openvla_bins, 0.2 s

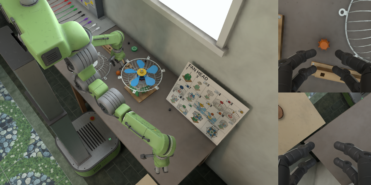R 95 335 1141, 0 53 85, -12 -84 53, 36, tips 19 -26 147, 18 26 146, -18 26 147, -18 -26 147. L -136 -186 1625, -1 54 84, -82 -49 30, 35, tips 18 27 146, 18 -24 146, -18 -24 146, -18 24 146. Base. Camera 1350, 0 -54 -84

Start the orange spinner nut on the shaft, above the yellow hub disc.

128 128 128 128 128 128 73 128 128 128 128 128 128 128 128 128 128 128 128 128 132 133 128 128 128 82 128 129 128 128 125 128 128 125 128 128 132 128 128 128 128
